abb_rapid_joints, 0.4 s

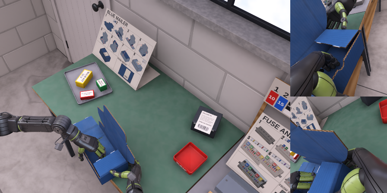R joints 21 26 -16 96 74 -60 42, 507 -88 918, -16 91 -37, 97 6 -25, 81, tips 14 -2 124, 21 94 125, 4 94 125, -13 95 122, -28 93 108. L joints 39 35 -51 107 61 -62 8, 439 45 868, -14 -19 -97, -67 74 -5, 76, tips 15 -1 125, 21 -92 125, 4 -93 125, -12 -93 121, -28 -92 108. Torso joints 434. Base. Camera 236 -541 2012, 43 47 -77, 74 -67 0
T_ROB_R: MoveAbsJ [20.7,26.2,-16.0,95.6,74.4,-60.1,41.6], vmax, fine, tool0;
T_ROB_R: g_MoveTo 81.4;
T_ROB_R: Set_thumb [14.2,-2.3,123.9];
T_ROB_R: Set_index [20.9,93.9,125.0];
T_ROB_R: Set_middle [4.2,94.4,125.0];
T_ROB_R: Set_ring [-12.9,95.0,121.9];
T_ROB_R: Set_little [-27.7,93.2,107.8];
T_ROB_L: MoveAbsJ [39.2,35.2,-50.8,106.7,61.0,-62.4,7.9], vmax, fine, tool0;
T_ROB_L: g_MoveTo 76.4;
T_ROB_L: Set_thumb [14.6,-1.1,125.1];
T_ROB_L: Set_index [20.6,-92.3,125.2];
T_ROB_L: Set_middle [4.1,-92.7,125.1];
T_ROB_L: Set_ring [-12.5,-92.6,121.4];
T_ROB_L: Set_little [-27.6,-92.0,107.9];
Set_torso [434.0];
Set_base [0.0,0.0,0.0];

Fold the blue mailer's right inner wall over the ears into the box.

T_ROB_R: MoveAbsJ [18.6,25.9,-16.7,99.7,67.7,-57.1,45.6], vmax, fine, tool0;
T_ROB_R: g_MoveTo 69.3;
T_ROB_R: Set_thumb [16.4,0.4,124.6];
T_ROB_R: Set_index [21.4,93.2,125.1];
T_ROB_R: Set_middle [4.2,93.7,125.0];
T_ROB_R: Set_ring [-13.2,94.6,122.2];
T_ROB_R: Set_little [-28.0,95.4,107.5];
T_ROB_L: MoveAbsJ [39.4,34.6,-51.7,105.0,61.8,-63.7,7.4], vmax, fine, tool0;
T_ROB_L: g_MoveTo 75.2;
T_ROB_L: Set_thumb [14.6,-2.1,124.1];
T_ROB_L: Set_index [20.6,-92.4,125.2];
T_ROB_L: Set_middle [3.5,-92.1,126.8];
T_ROB_L: Set_ring [-12.4,-92.9,121.5];
T_ROB_L: Set_little [-27.5,-92.2,107.8];
Set_base [-0.1,0.1,0.0];
